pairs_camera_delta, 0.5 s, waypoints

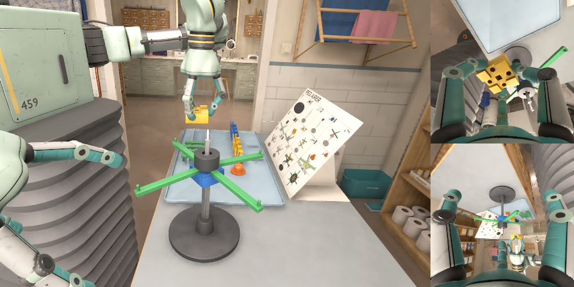R -167 87 274, 26 54 80, -51 -63 59, 142, tips 0 -82 147, 71 41 146, -71 41 146. L -40 -83 616, -5 90 43, 99 1 10, 52, tips 0 26 145, 33 -18 146, -33 -19 146. Base. Camera 471, 5 -90 -43

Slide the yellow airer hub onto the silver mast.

R: position x=+0 y=+0 z=-1 thumb thumb_x=+0 thumb_y=-1 thumb_z=+0 index index_x=+0 index_y=-1 index_z=+0 middle middle_x=+0 middle_y=+0 middle_z=+0 | L: position x=+32 y=+10 z=-135 rotation rx=-0.7 ry=+11.6 rz=+5.7 grip=-15 thumb thumb_x=+0 thumb_y=-11 thumb_z=-4 index index_x=-21 index_y=+8 index_z=-6 middle middle_x=+20 middle_y=+8 middle_z=-6 | base forward=+0 left=+0 turn_left=+0.0
